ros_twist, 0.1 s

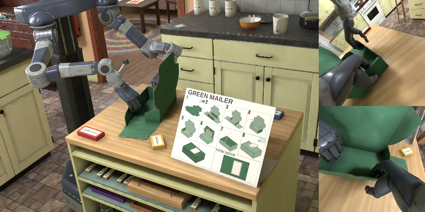R 544 -92 50, -25 28 -93, 97 10 -23, 36, tips 16 22 124, 21 72 125, 4 73 125, -12 73 121, -27 75 109. L 545 81 34, 0 -6 -100, -5 100 -6, 1, tips 21 -36 123, 21 -55 126, 6 -50 124, -11 -47 119, -28 -48 109. Base. Camera 1815 -1149 885, -64 62 -46, 73 68 -9

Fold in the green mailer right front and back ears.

right_twist: {linear: {x: 0.061, y: -0.026, z: 0.120}, angular: {x: 0.08, y: -0.18, z: -0.01}}
right_gripper: {position: 0.037}
right_thumb: {thumb_x: 0.000, thumb_y: 0.000, thumb_z: 0.000}
right_index: {index_x: 0.000, index_y: 0.000, index_z: 0.000}
right_middle: {middle_x: 0.000, middle_y: 0.000, middle_z: 0.000}
right_ring: {ring_x: 0.000, ring_y: 0.000, ring_z: 0.000}
right_little: {little_x: 0.000, little_y: 0.000, little_z: 0.000}
left_twist: {linear: {x: 0.000, y: 0.000, z: 0.000}, angular: {x: 0.00, y: 0.00, z: 0.00}}
left_gripper: {position: 0.000}
left_thumb: {thumb_x: 0.000, thumb_y: 0.000, thumb_z: 0.000}
left_index: {index_x: 0.000, index_y: 0.000, index_z: 0.000}
left_middle: {middle_x: 0.003, middle_y: 0.017, middle_z: -0.012}
left_ring: {ring_x: 0.000, ring_y: 0.000, ring_z: 0.000}
left_little: {little_x: 0.000, little_y: 0.000, little_z: 0.000}
cmd_vel: {linear: {x: 0.000, y: 0.000}, angular: {z: 0.00}}
